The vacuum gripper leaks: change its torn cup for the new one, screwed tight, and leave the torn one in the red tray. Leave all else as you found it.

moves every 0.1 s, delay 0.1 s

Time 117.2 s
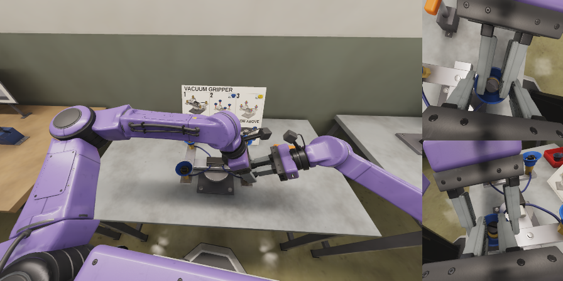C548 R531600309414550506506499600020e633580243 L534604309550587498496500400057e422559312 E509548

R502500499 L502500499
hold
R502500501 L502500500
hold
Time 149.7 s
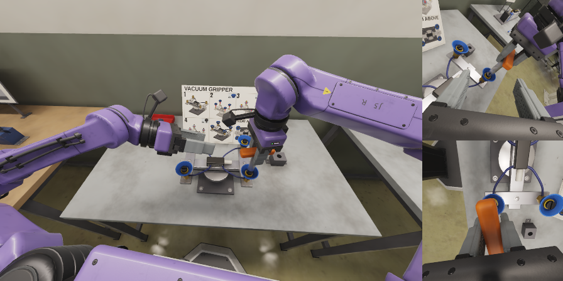C548 R533584309501600499487501599028e607544274 L499572313591540514532456416074e374570273 E509548

R500501499500579500500
R500501500499583500500
R499501500499584501500
R499501500499584500500
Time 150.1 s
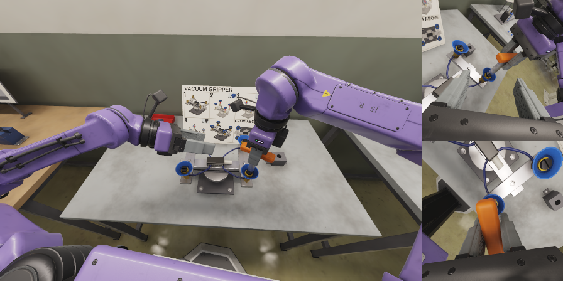C548 R533584309501600499553501585028e607548276 L499572313591540514532456416074e374570273 E509548

R499501499500584500500e502516506
R499501500500584500500
R499501500500584501500
R500501500500584501500
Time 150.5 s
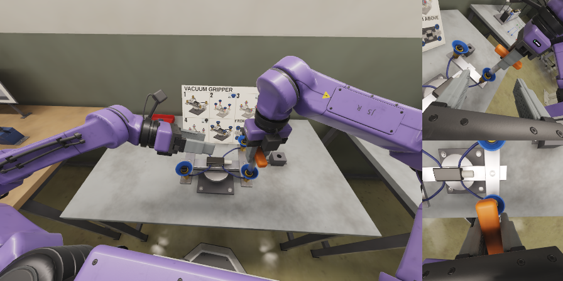C548 R533585309500600499599501512028e607551277 L499572313591540514532456416074e374570273 E509548

R500501500500584501500
R499501500500584501500
R499501500500580501500
R499498500500560501500
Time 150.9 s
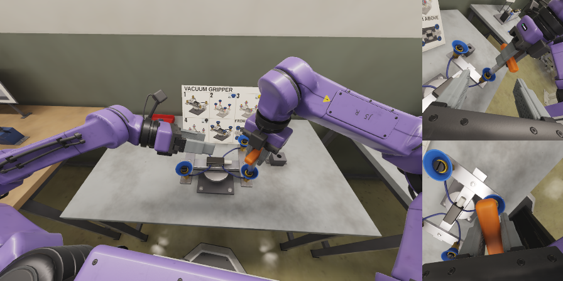C548 R533585309499600500571501430028e607555279 L499572313591540514532456416074e374570273 E509548

R500495500
R500492500500515501500
R500490500500501500500
R499492500500477500500
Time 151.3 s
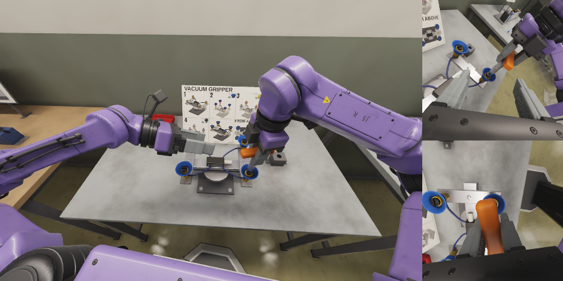C548 R533584309499600501518501402028e607557280 L499572313591540514532456416074e374570272 E509548

R499495500500451500500e500491497
R500498500500431500500e501491496
R500499500500422500500
R500500500500418500500
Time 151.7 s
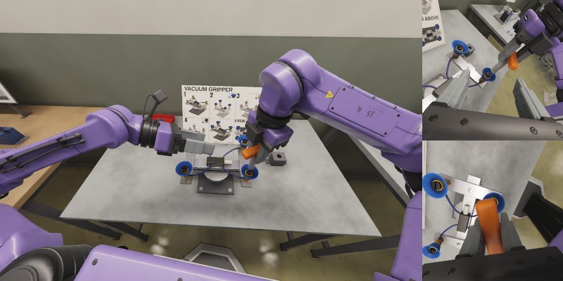C548 R532582309498600500552501415028e607555279 L499572313591540514532456416074e374570273 E509548

R500499499500417500500
R500499499500417500500
R500499500500417500500
R501500500500417500500
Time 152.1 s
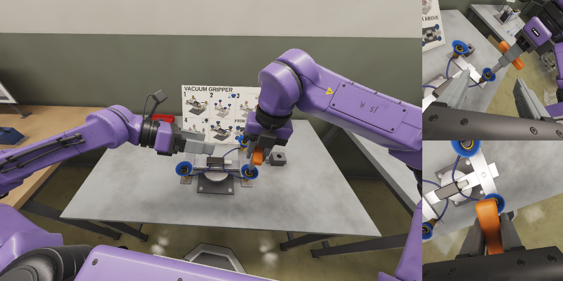C548 R532582309499600499599501486028e607550277 L499572313591540514532456416074e374570273 E509548

R501500500500416501500
R501499499500416501500e499491496
R500499499500416500500
R500499500500417500500
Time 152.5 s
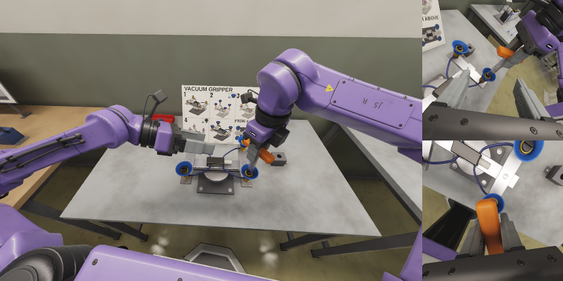C548 R533582309500600498573501569028e607546275 L499572313591540514532456416074e374570273 E509548

R500500500500421500500
R500499500500442500500
R500500500500466500500
hold
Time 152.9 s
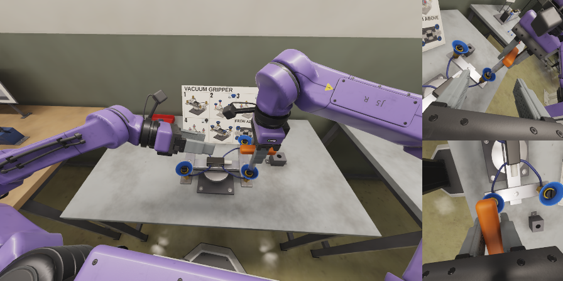C548 R533582309501600499497501600028e606544274 L499572313591540514532456416074e374570272 E509548

hold
R500499500500498500500
hold
hold
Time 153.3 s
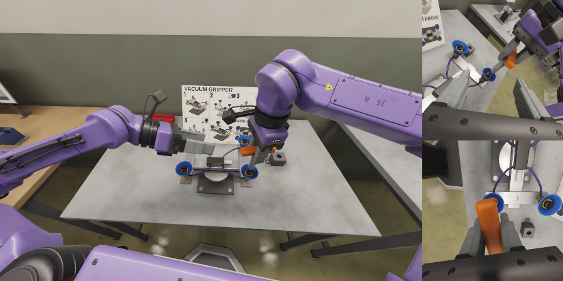C548 R533582309501600499485501599028e606543274 L499572313591540514532456416074e374570272 E509548

hold
R500502500500496500500
R500505500499493500500
R500508499
R500509499500500500500
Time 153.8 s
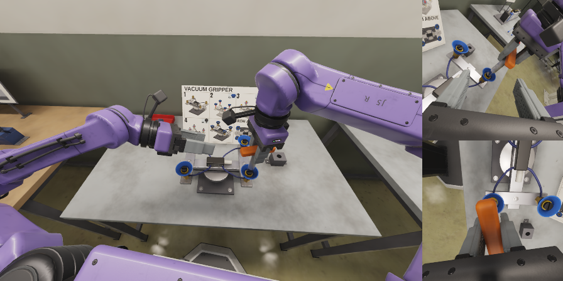C548 R533582309501600499483501599028e606543274 L499572313591540514532456416074e374570273 E509548

R500507500500522500500
R500505499500546499500
R500502499500565499500e501511505
R500501499500575499500
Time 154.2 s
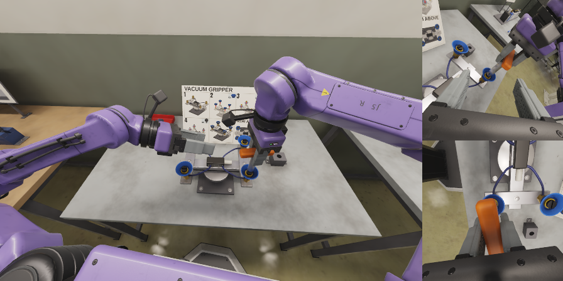C548 R533585309501600499497501600028e607545275 L499572313591540514532456416074e374570273 E509548

R500501499500578500500
R500501499499579500500
R500501499499580501500
R500501499499580500500
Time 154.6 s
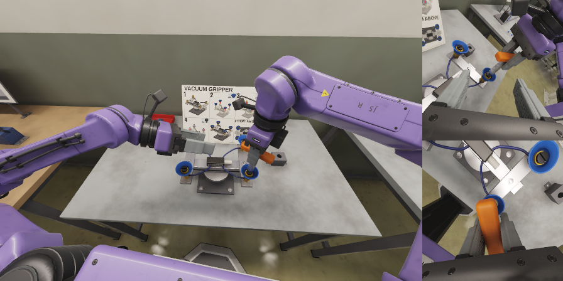C548 R533585309501600499570500571028e607548276 L499572313591540514532456416074e374570273 E509548

R500501499499580500500
R499501499499579500500e501515506
R499501499500579500500
R499501499500579500500
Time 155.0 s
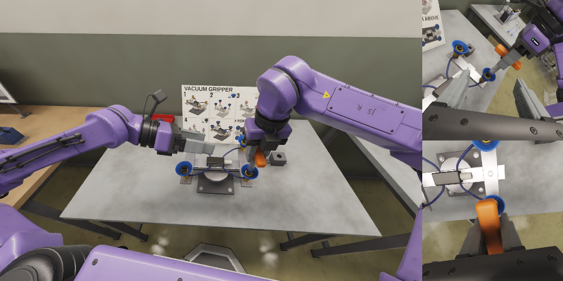C548 R533585309499600499600501504028e607551277 L499572313591540514532456416074e374570273 E509548

R499501500500580500500
R500501500500580501500
R500501500500580501500
R500501500500576501500e498518507
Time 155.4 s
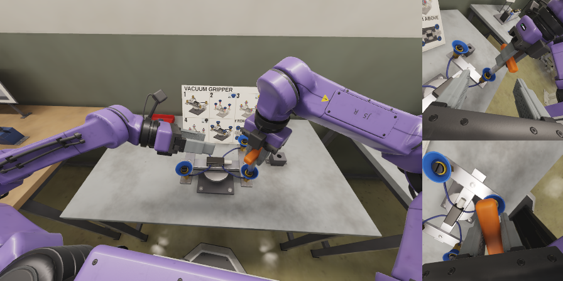C548 R533585309499600500561500421028e607555279 L499572313591540514532456416074e374570273 E509548

R500498500500556501500
R499495500
R499492500
R499490500500500500500
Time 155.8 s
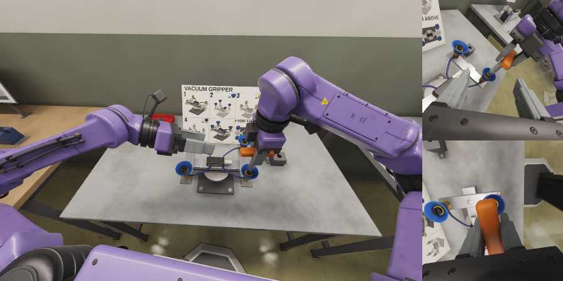C548 R533584309499600501498501400028e607559281 L499572313591540514532456416074e374570273 E509548

R500492500500476500500
R500495499500451500500
R500498500500431500500
R500499500500422500500
